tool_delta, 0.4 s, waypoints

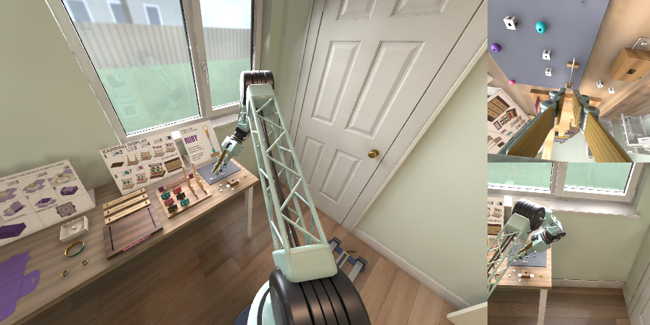R -188 718 856, -55 71 -45, 63 0 -78, 18. Base. Camera 790, 0 60 80, 100 0 0

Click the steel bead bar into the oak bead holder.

R523499525501500500500 B500500500
